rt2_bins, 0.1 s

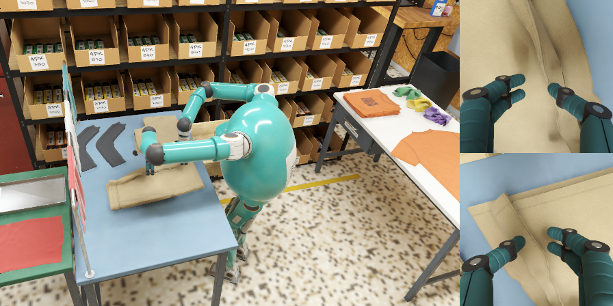R 338 85 858, 0 -1 -100, -54 84 0, 29, tips 0 -24 145, 12 23 147, -12 23 147. L 452 232 858, 0 1 -100, 49 -87 -1, 30, tips 0 24 145, 12 -23 147, -12 -23 146. Base. Camera -352 1499 2279, 22 -73 -65, -92 -37 10

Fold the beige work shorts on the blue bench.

0 124 131 127 128 128 141 196 128 128 128 128 128 128 128 128 128 124 129 127 128 128 140 194 128 128 128 128 128 128 128 128 128 128 128 128
